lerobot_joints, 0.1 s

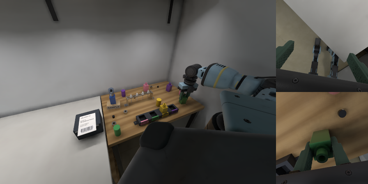R joints 121 123 -93 100 90 -86 25, 190 -694 44, 1 0 -100, -75 -67 0, 36. L joints 152 34 -90 105 119 -99 73, 442 134 272, 0 0 -100, 0 -100 0, 110. Torso joints 338. Head -57 34. Camera 184 -74 457, 45 -69 -57, -84 -54 0
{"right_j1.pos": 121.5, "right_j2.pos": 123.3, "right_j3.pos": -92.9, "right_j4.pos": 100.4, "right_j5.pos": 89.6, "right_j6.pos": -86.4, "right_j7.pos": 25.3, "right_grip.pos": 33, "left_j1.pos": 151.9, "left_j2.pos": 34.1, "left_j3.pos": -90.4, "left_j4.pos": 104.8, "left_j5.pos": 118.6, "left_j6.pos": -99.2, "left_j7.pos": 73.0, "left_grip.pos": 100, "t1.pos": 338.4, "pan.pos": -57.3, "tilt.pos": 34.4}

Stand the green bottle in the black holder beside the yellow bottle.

{"right_j1.pos": 121.3, "right_j2.pos": 123.3, "right_j3.pos": -92.3, "right_j4.pos": 100.5, "right_j5.pos": 89.7, "right_j6.pos": -86.9, "right_j7.pos": 25.4, "right_grip.pos": 0, "left_j1.pos": 151.9, "left_j2.pos": 34.1, "left_j3.pos": -90.4, "left_j4.pos": 104.8, "left_j5.pos": 118.6, "left_j6.pos": -99.2, "left_j7.pos": 73.0, "left_grip.pos": 100, "t1.pos": 338.4, "pan.pos": -57.2, "tilt.pos": 34.5}
